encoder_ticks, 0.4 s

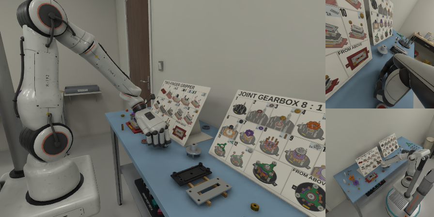R joints -27 1 133 -66 66 120, 484 56 -3, 17 4 -98, 25 -97 0, 0, tips 24 49 154, 26 79 156, 9 61 95, -14 58 85, -30 57 77. Torso joints 417. Base. Camera 163 -618 387, 43 86 -26, 89 -45 -1
1738,2065,3563,1299,2802,3408,0,24,49,154,26,79,156,9,61,95,-14,58,85,-30,57,77,417,0,0,2048

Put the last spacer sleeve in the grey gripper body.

1724,2011,3549,1310,2862,3334,0,24,52,154,26,76,155,9,63,90,-14,59,81,-30,58,74,418,0,0,2048
